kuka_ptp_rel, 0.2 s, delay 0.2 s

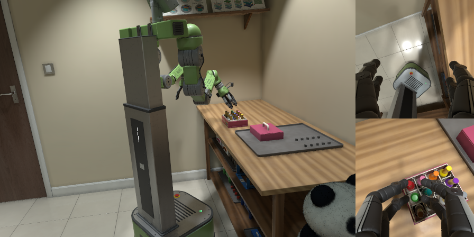R joints -32 8 39 65 14 -134 -147, 562 -62 121, 33 -45 -83, -80 -59 0, 23, tips 18 -19 146, 18 20 146, -18 19 146, -18 -19 146. L joints 20 -18 89 40 123 145 -129, 474 343 146, 0 0 -100, 62 -79 0, 126, tips 18 74 147, 18 -74 147, -18 -74 147, -18 74 147. Torso joints 665. Base. Camera -867 -1296 581, 58 77 -27, 78 -62 -8

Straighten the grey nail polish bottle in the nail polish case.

R: PTP_REL {A1 0.05, A2 -0.02, A3 -0.98, A4 -0.33, A5 -1.03, A6 1.87, A7 -0.47}
R: GRIP(22.9)
